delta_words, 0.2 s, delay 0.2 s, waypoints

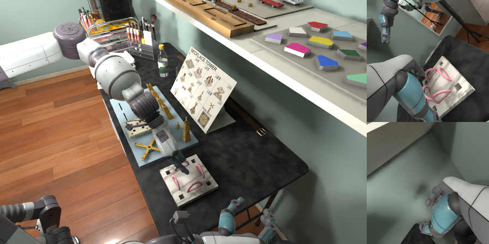R 165 543 235, 51 30 81, 85 0 -53, 45, tips 21 26 153, 30 91 154, 6 91 154. L -33 706 521, 39 91 15, -42 3 91, 85, tips 22 14 151, 21 -129 153, 8 -54 93. Base. Camera 1540, -1 70 72, 100 2 0

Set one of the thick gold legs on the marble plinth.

R right 0 close 1t500500500i500500501m500500500 L left 2 up 13 away 5 close 8t499491502i500502500m500500501 B500500500
